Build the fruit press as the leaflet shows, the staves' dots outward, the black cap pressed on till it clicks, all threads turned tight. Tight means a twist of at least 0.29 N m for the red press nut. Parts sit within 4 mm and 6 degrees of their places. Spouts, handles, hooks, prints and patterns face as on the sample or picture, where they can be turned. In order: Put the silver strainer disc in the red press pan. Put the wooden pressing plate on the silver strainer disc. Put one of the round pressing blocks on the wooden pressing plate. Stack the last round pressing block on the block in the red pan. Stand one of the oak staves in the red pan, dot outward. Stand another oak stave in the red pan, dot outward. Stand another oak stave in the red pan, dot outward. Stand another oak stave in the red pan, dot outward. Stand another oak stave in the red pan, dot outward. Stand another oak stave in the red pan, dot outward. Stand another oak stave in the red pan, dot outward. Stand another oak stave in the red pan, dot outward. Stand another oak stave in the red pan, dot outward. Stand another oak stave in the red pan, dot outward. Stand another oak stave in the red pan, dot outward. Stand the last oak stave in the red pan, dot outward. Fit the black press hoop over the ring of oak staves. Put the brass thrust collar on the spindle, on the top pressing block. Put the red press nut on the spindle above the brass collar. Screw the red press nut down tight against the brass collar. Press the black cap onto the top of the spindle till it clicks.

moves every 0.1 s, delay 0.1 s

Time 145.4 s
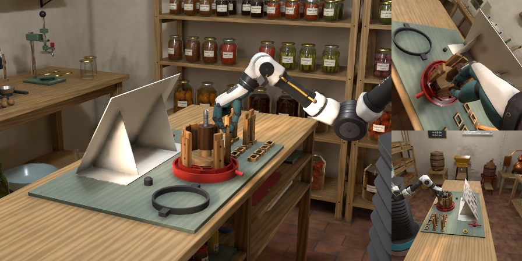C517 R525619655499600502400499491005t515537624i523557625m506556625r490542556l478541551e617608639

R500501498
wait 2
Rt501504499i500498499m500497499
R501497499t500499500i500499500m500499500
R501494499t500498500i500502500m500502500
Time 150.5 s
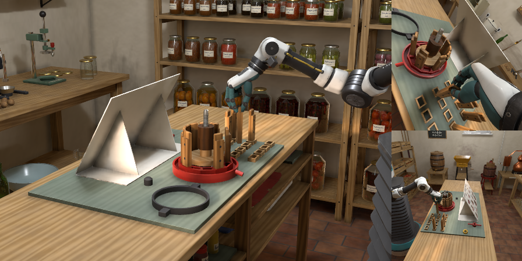C517 R535612687500600500402500482005t515536624i523557626m506556625r490542556l478542551e629589664

R483497450500472501500
R488498462500479500500
R492498474499485500500
R496498485499491500500
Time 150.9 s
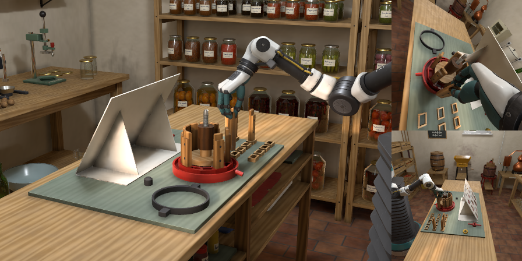C517 R529612669499600500414499449005t515536624i523557626m506556625r490543556l478542551e617593655

hold
hold
hold
hold
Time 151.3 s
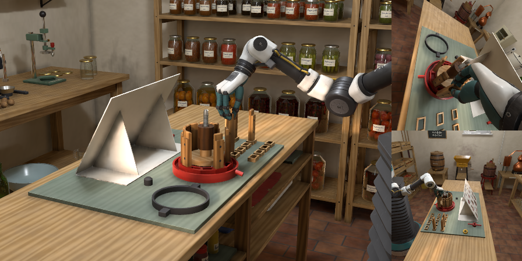C517 R528612667499600499417499444005t515536624i523557626m506556625r489543556l478542551e614593653

hold
R498498497
R496498495
R491498492500499500500
R488499491
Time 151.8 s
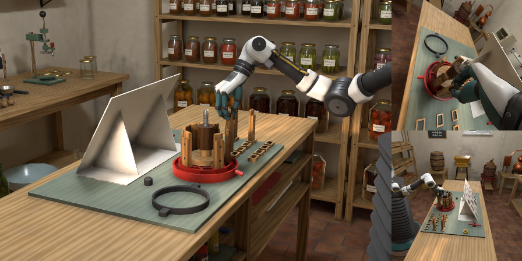C517 R527612666499600499417499444005t515536624i523557626m506556625r489543556l478542551e613593652

R488502491500499500500
R492506493
R497509496
R500512497
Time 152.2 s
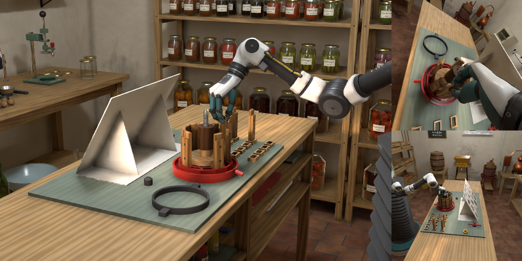C517 R522614664500600498418499443005t515536624i523557626m506556625r489543556l478542551e608593648

R501514498
R501513498
R500509499
R500505499
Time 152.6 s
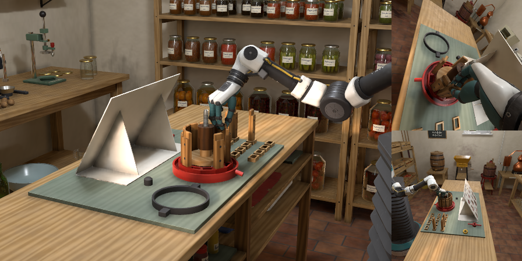C517 R522620663500600499418499443005t515536624i523557626m506556625r489543556l478542551e609595647

R500501498
Rt500508498i499495498
hold
hold
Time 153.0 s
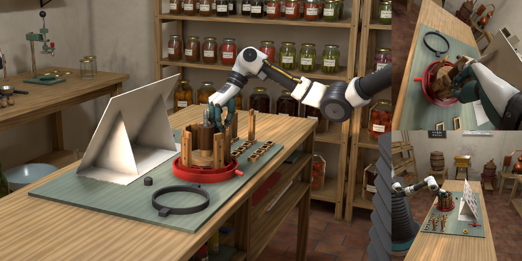C517 R522620663499600499418499443005t514536624i523556625m506556625r489543556l478542551e608595646

R501499499t500504499i500498499m500498499
R501498499t500500499i500500501m500501500
R501496499t500498500i500502500m500502500
R502492499t500496500i500504500m500504500
R503484502499502499500t500496500i500504499m500504500
R505477507499505499500t500498500i500504500r500499502l500499501
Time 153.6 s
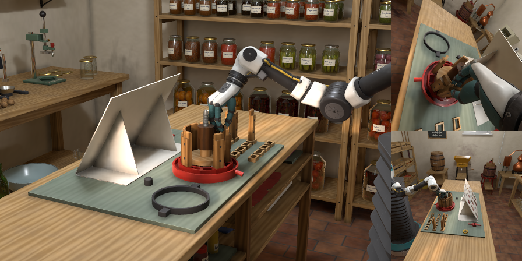C517 R522620663500600499418499443010t514534624i524558625m506559625r489543556l478542551e608595646

R510476520497512498500t501499500m500502500r500498504l501498503
R516481533496519498500r501497505l501498506
R522489545495522498500r500499506l500500504
R525495550494523498500l500500502
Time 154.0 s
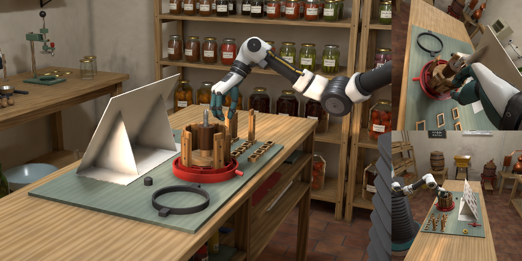C517 R525612671502600495410499456016t515532624i524562625m506562625r490541560l478540554e611591652

R526498552494523498500r500501503l500500502
R525500552494523498500r500500502
R525500552494523499500r500500502
R526501553494523500500l501500501
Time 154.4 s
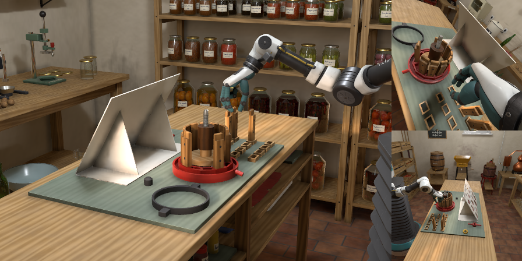C517 R535611691502599486401500487016t515532624i524562625m506562625r490541564l478540558e623586663

R527500553494522501500
R527502553494523501500
R525504549494523501500l500499501
R523507544495523501500
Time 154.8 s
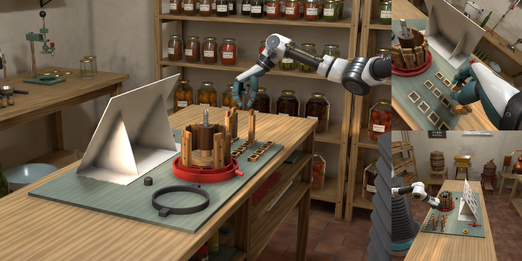C517 R544613713495597477402500518016t515532624i524562625m506562625r490541566l479540559e631579669

R518508532496519502500
R512507520497513501500
R506503508499507501500
hold
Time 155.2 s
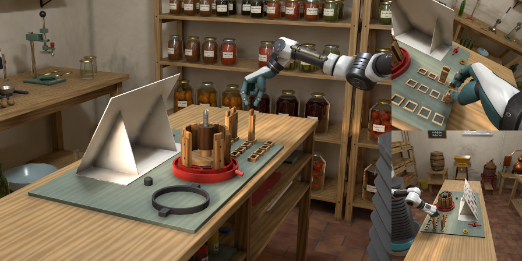C517 R551616727487595473410500543016t515532624i524562625m506562625r490541566l478539560e634576671

hold
hold
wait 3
R501498497
hold
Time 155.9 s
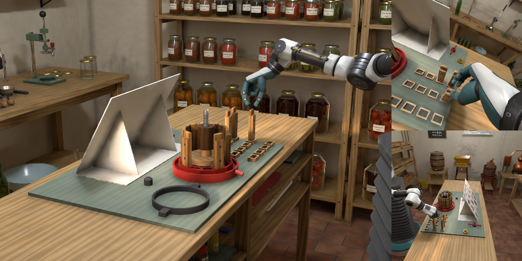C517 R551616728486595473411500545016t515532624i524562625m506562625r490541566l478539560e635577671

R502498497
hold
hold
hold
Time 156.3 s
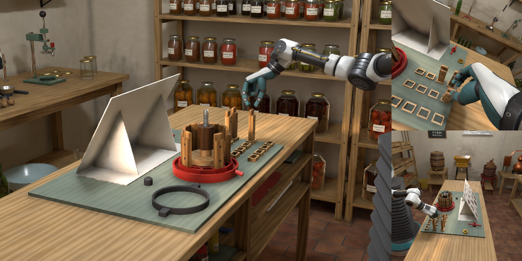C517 R552617728486595473411500545016t515532624i524562625m506562625r490541566l478539560e635577672

hold
R501498498
R501502498500499500500
R500507498499498500500
R500514498499497500500
R499517498t500504500i500495500m500495500
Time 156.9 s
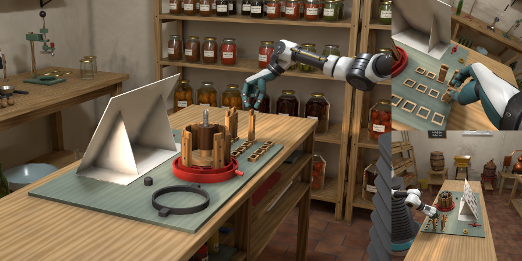C517 R551619728487595472410500543016t515532624i524562625m506562625r490541566l478539560e634577671

R500514498
R501508497t500504500i500494500m500495500
R502502498t500504500i500494500m500495500
Rt500499500i500494500m500494500
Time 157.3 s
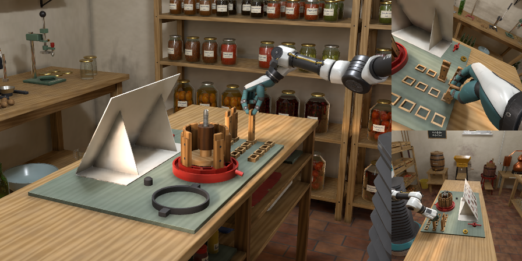C517 R551624728487595472409500542008t515535624i524557626m506557626r490541566l478539560e631578670

Rt500502499i500498499m500499499
Rt501508497i499498498m500498498r500500498l501500498
Rt501512497r500500497
R501497498t501510497i499497498m500497498r500500497l501501497
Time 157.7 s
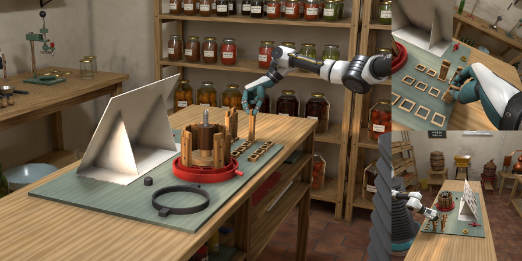C517 R551625728487595472409500542006t515535624i524556625m506556625r490541565l479539558e630579669

R502494497i499495499m500496498r500500497
R501489497t500507498r500500497l501500498
R501483497r500500497l500500498
R497477493500502500500
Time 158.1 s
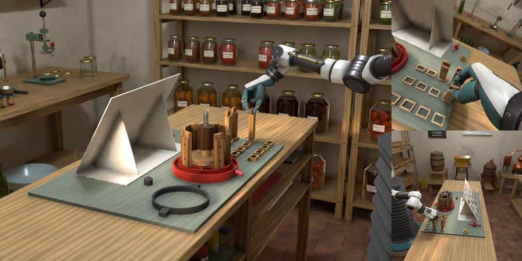C517 R551623728487595472409500542005t515536624i524556626m507556625r490541561l479539555e631578670

R493475486500505500500t501508498i499496498r500501497l500500498
R485477475500508500500
R477480465500511500500r500501497l500501498
R468485458500513500500
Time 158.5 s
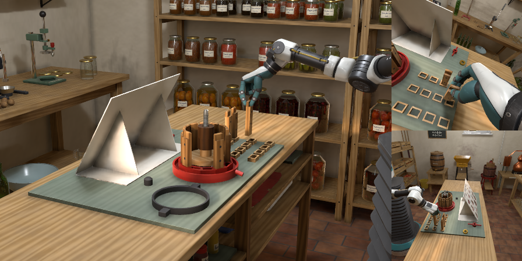C517 R547614722485595473413500549005t515536624i524556625m507556625r490541558l479540553e636578671

R462490457500514500500
R457493459500514500500r499501499l500501499
R454494462500514501500
R451495465500514501500
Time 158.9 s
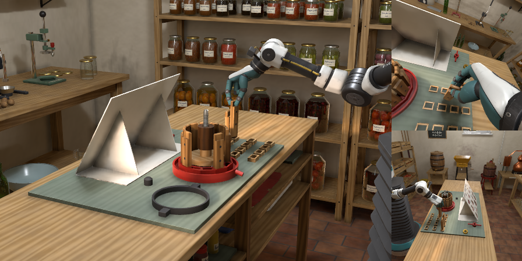C517 R531611705480595476424500565005t515536624i524556625m507556625r490542556l478541551e629588664

R451496468500514500500
R449495468501513500500
R449495469501513500500
R450495469501513500500
